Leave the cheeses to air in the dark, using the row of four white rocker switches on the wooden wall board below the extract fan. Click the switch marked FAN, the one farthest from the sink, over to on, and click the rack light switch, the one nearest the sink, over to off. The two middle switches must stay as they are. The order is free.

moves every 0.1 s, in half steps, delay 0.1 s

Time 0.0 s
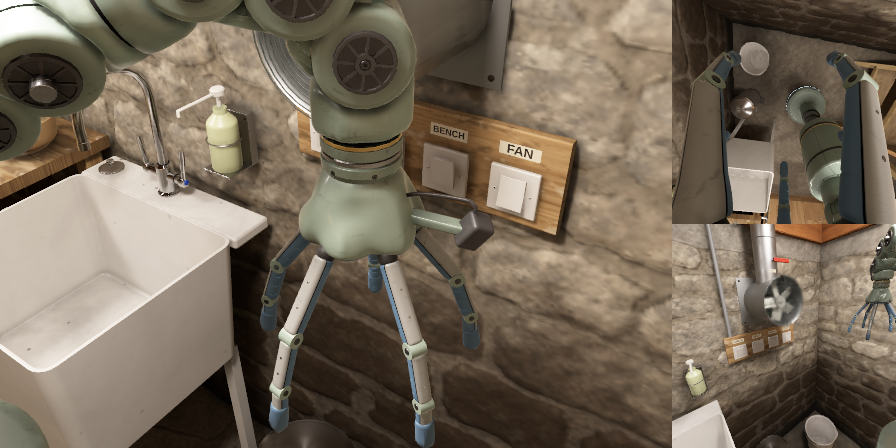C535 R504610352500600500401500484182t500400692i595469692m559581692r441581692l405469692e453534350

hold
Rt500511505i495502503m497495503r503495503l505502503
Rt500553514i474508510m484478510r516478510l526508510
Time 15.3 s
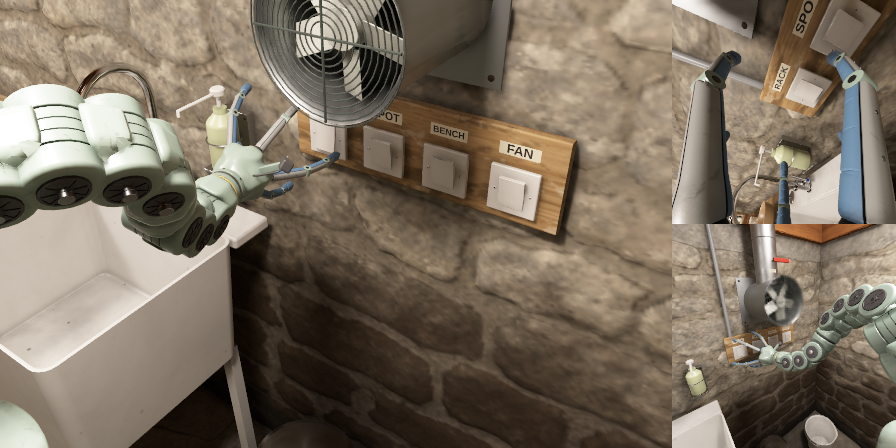C535 R472632506535505594448584515182t500400692i595469692m559581692r441581692l405469692e449588400

hold
hold
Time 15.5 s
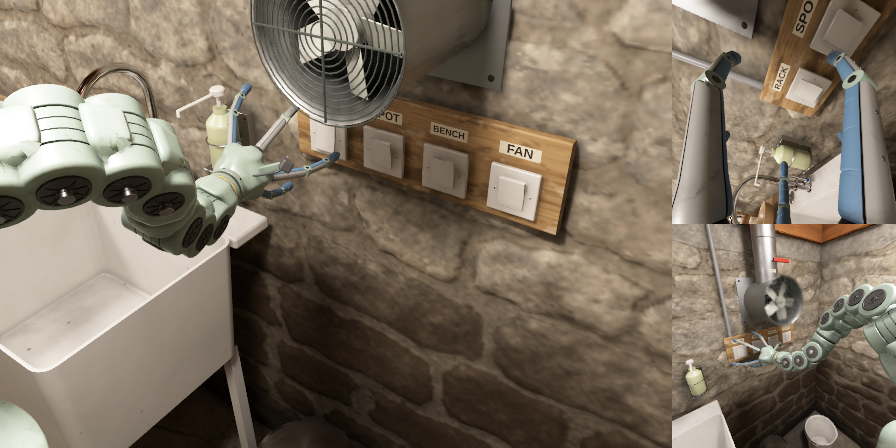C535 R472632506535505594448584515182t500400692i595469692m559581692r441581692l405469692e449588400

done
